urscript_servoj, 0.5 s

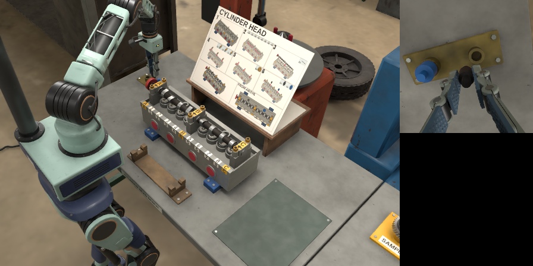R joints -26 64 17 66 -19 53 44, 543 366 66, 0 0 -100, -3 100 0, 22. Torso joints 427. Base. Camera -248 -859 1120, 46 53 -71, 75 -66 0
servoj([-0.4584, 1.1122, 0.2998, 1.1518, -0.3356, 0.9248, 0.7698])
rq_move(215)
set_torso([0.427])
set_base([0.000, 0.000, 0.0000])

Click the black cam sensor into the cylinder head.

servoj([-0.3304, 0.8957, 0.3483, 1.3659, -0.3338, 0.9396, 0.7242])
rq_move(255)
